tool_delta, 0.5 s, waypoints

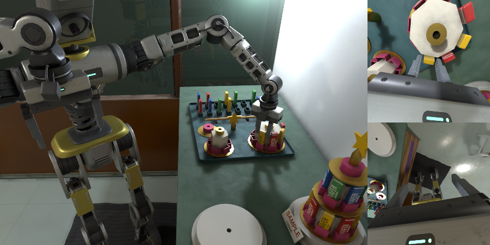R -244 305 438, 0 100 0, -82 0 -57, 110. L 310 608 843, -1 100 0, 76 1 -65, 34. Base. Camera 1525, -1 55 84, 100 2 0

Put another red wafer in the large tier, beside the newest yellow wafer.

L501490478500500502500 B500500500
